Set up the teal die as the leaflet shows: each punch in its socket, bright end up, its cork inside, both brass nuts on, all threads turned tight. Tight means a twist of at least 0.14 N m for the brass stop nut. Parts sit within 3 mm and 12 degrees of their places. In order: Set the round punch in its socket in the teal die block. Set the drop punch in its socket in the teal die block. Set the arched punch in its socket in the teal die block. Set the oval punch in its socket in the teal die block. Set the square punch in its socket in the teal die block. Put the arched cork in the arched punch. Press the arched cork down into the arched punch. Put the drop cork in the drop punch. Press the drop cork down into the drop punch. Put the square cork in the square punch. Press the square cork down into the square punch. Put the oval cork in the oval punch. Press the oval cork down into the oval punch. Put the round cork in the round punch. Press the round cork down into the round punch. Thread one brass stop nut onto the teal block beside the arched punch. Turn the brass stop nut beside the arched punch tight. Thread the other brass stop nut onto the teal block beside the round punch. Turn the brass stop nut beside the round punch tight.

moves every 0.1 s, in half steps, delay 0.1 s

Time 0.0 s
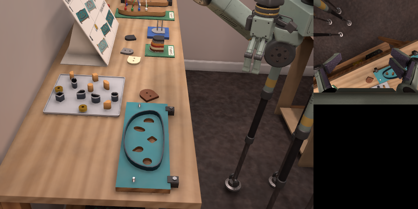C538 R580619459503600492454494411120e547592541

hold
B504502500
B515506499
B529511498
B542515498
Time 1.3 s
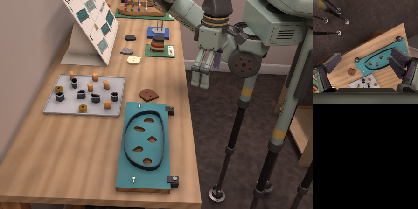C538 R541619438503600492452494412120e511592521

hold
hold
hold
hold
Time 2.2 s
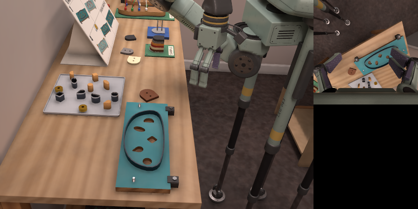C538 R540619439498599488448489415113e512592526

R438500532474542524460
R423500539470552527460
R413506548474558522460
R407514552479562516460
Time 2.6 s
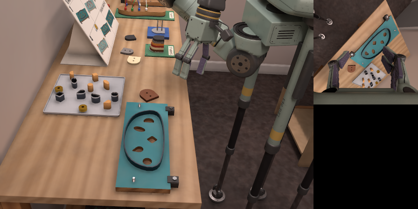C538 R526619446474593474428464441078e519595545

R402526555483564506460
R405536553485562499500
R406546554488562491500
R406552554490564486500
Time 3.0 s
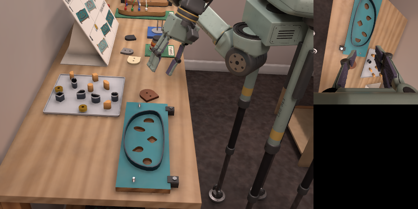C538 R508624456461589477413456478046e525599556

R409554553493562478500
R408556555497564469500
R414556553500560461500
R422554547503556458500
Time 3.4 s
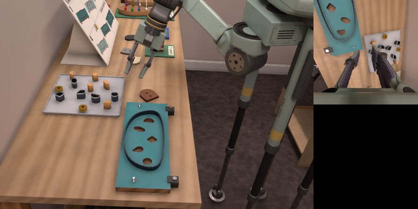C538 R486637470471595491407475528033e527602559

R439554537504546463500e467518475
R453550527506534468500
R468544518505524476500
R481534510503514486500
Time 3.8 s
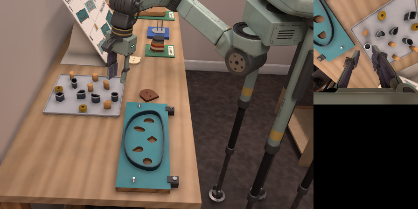C538 R475647477494600498416496554033e521605555

R492522505502506494500
R497514501
hold
hold
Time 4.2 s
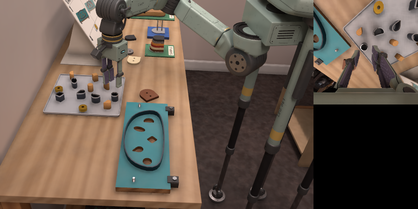C538 R472652478500600500419500559033e519607554

hold
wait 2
R501506498500504500500
R501512496500510500500
R502520494500514500500
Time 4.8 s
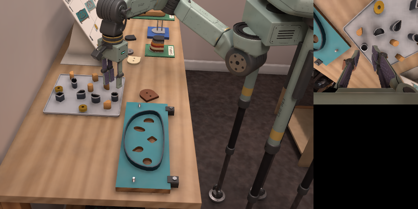C538 R472653478500600500421500561033e519607554

R502524494500514500500
R501528496500512500500
R501528496
R501526498498504499500
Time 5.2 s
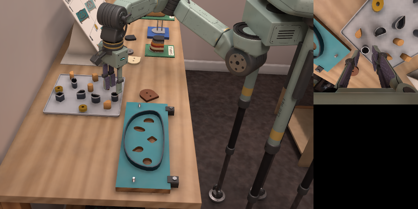C538 R473658477500600500426500568033e519608554

R500524500
R499520502500500500500
R500514500
hold
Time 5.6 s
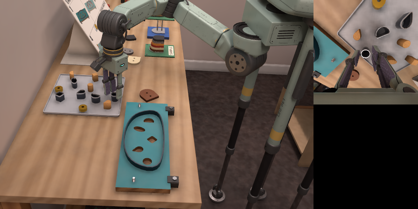C538 R473663477500600500427500569033e518611555

hold
hold
R500500500500500500485
hold
hold
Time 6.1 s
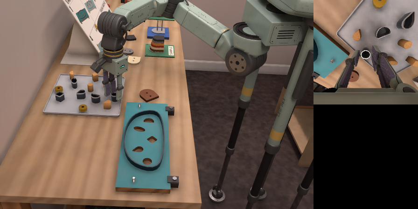C538 R473664477500600500427500569031e518611555

hold
hold
hold
R500494500500500500494
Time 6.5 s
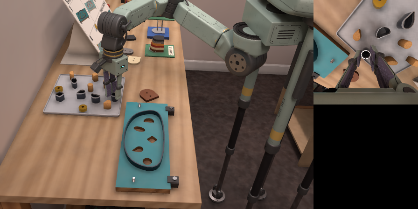C538 R473664477500600500427500569023e518611555

R500486500
R501470498
R501454498
R506444485
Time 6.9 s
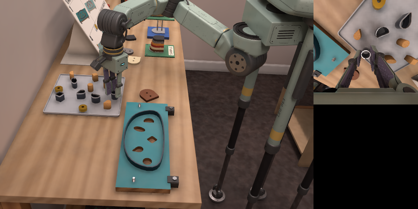C538 R473659477500600500427500569023e519608554

R515442465
R527452435
R538468405500502500500
R548484381
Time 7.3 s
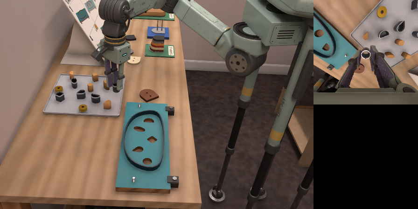C538 R477648467500600500427500569023e516602545

R553496366500502500500
R555500367500502500500e451510398
R557500363498502499500e453518388
R557502361498502499500e468504383
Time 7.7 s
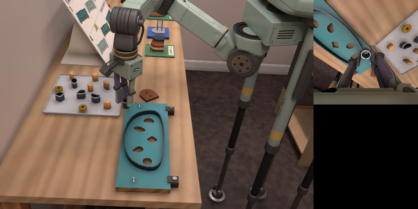C538 R486647443500600501428500570023e509600529

R554500364e484490378
R552504376497502501500
R542514396497504501500
R528524427
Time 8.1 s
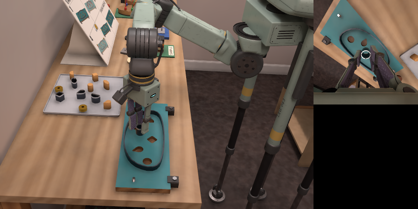C538 R499648412500600500429500571023e504600499

R516534457
R507536481
R500530494
R500518500
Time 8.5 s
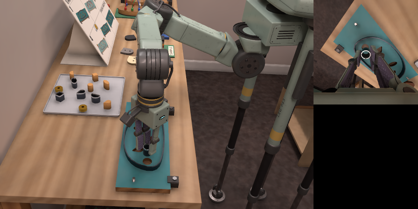C538 R503655403500600500430500572023e503602493

R500510500
hold
hold
hold
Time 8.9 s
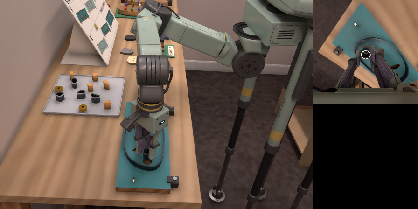C538 R503657403500600500430500572023e503603494

R499500502
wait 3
R500502500
R500506500
R500510500
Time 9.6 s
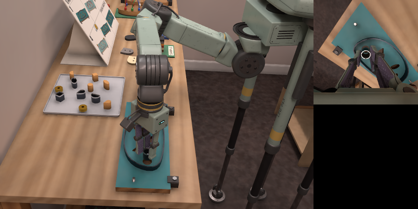C538 R502657403500600500430500572023e503603494

R500510500500498500500
R500510500
R500510500
R500510500
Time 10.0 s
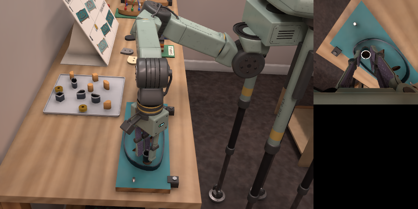C538 R502659403500600500430500571023e502604494

R500508500
R500508500
R500510500
R499512502
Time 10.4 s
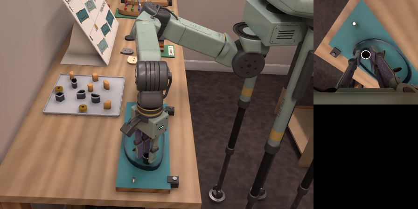C538 R502661403500600500430500571023e502605494

R499510502
R499508502
R500504500500500500500
hold
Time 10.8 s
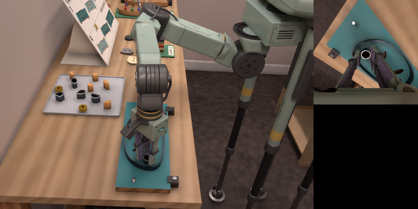C538 R503663403500600499430501571023e502606494

hold
R499500502500500500510
R499500502500500500506
hold
hold
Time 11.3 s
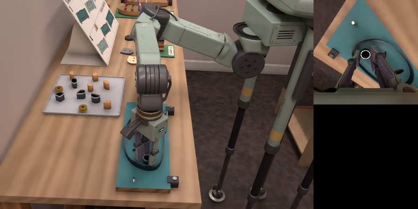C538 R502663404500600499430501571029e502606494

R501496498
R500488500
R497472503
R493454508497500501500
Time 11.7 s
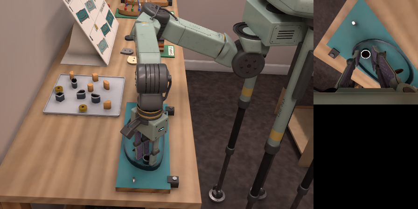C538 R502661404500600499430501571029e502604494

R483444521493502506500e501492530
R467444541489504513500e495506558
R448454564481504521500e499506592
R430470582479506528500
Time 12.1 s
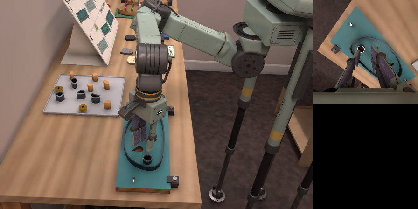C538 R497650410494600493431501572029e502604507

R421484594480508529500
R418494602485508528500
R418500602491508522500
R421500600498508516500
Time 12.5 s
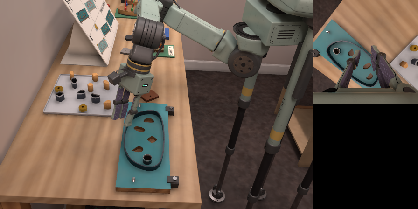C538 R483647427475595481434497575029e506605527

R421500600506508507500
R420500602511508498500
R423502601514508486500
R422504603516508476500
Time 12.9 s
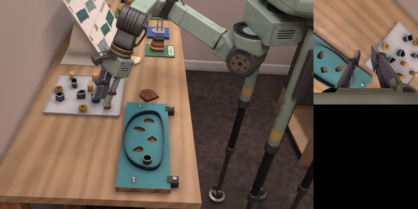C538 R464647452469594487439491579029e513607544

R428510599514508469500
R433518592513506466500
R442530579512506468500
R458540555509504476500
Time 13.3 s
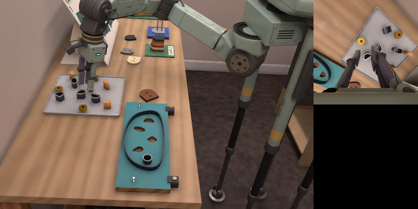C538 R449650472491600496442498581029e510610541

R475540531505502487500
R489534513
R497522503
R500512500
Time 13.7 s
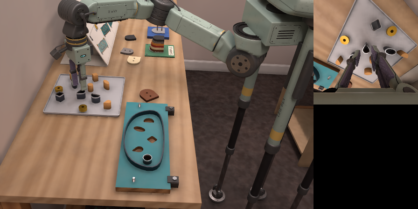C538 R444657479500600499443501582029e508614540

hold
hold
hold
R500508500
R500518500501500498500
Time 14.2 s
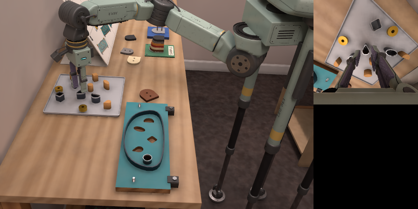C538 R444658479500600500443500582029e508614541

R500522500
R501522498
R502516501
R500510500
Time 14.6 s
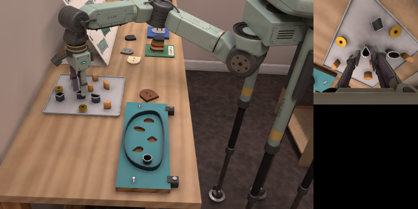C538 R444663479501600500443500582029e508616541

R500504500
hold
hold
hold
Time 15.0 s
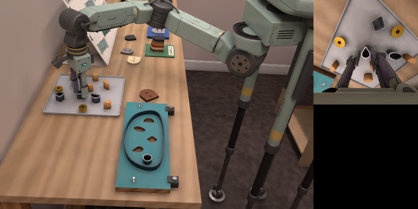C538 R445664479501600500443500582029e508616541

R500500500500500500487
hold
hold
hold
hold
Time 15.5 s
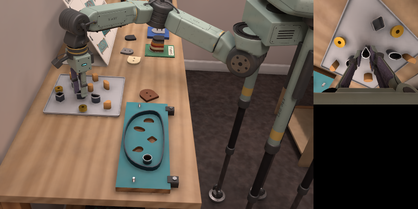C538 R445664479501600500443500582021e508616541

hold
R500494500500500500492
R500486500
R501470498
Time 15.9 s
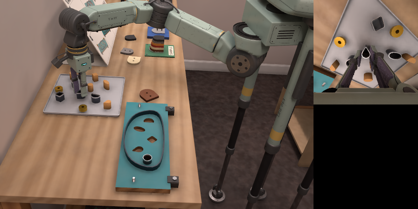C538 R444663479501600500443500582021e508616541

R501452498
R508442490499502504504
R520440476498504512500
R538450452495506519500
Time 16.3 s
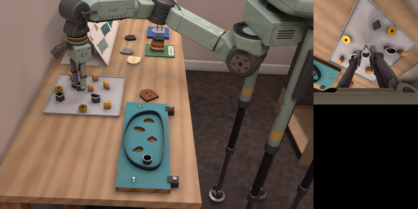C538 R446651476497600499444499583021e510610540

R554468431490508526500
R567484414487510527500
R574492406484510524500
R578498401485510516500e498490489
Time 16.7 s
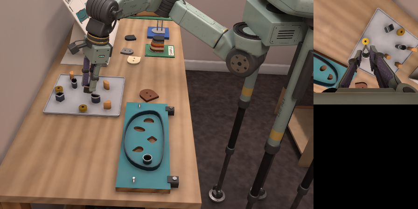C538 R460647459477597492451495587021e513605543

R580500402485510505500e477516470
R582502398489510496500e468516449
R582502398494510487500e469498430
R582500403502510479500e472482410
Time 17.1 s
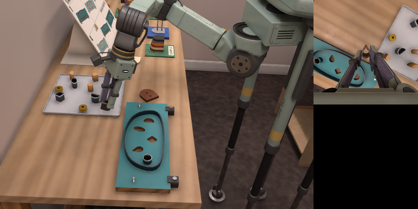C538 R477647438477596487457502590021e508605533

R584500404508512473500e473482391
R577506412513510473500
R562514427514508475500
R546524447512506481500
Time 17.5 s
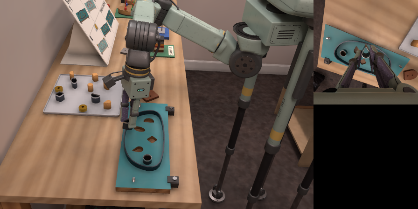C538 R493648419495600496465502594021e503603510

R527536470506504490500
R511538487502502494500
R503530497
R500520500
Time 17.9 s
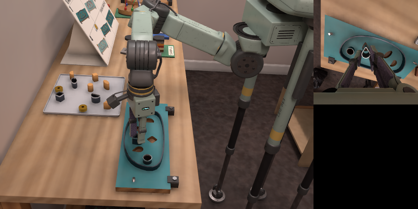C538 R497655415501600500467501594021e502605505

R500512500
hold
R500500500
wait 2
R500502500
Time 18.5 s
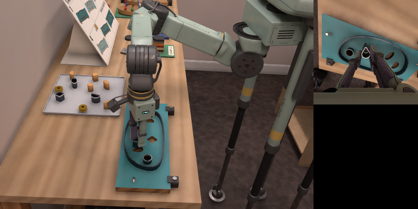C538 R497657415501600499467501594021e501606505

R500506500
R500508500500502500500
R501510498
R501510498
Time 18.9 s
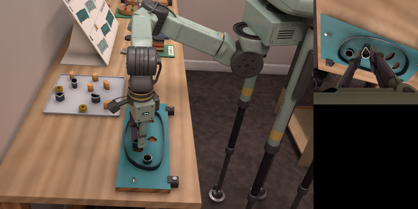C538 R497659415501600499468501595021e501607505

R500510500
R500510500
R500510500
R500510500
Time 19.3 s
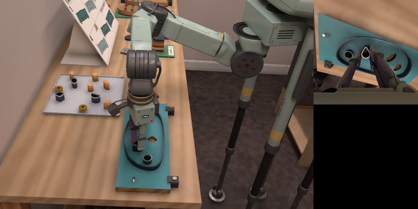C538 R497661415501600499468501595021e501608505

R500510500
R500510500
R500510500
R500506500
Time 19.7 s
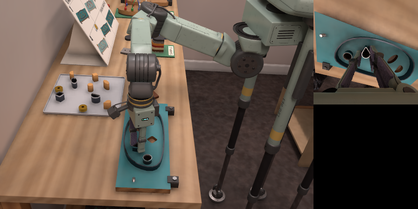C538 R497663415501600499468501595021e500609505

hold
hold
R500500500500500500510
R500500500500500500508
hold
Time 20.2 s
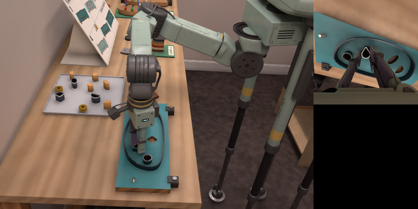C538 R497663415501600499468501595023e500609505

hold
R500496500
R500490500
R499476502
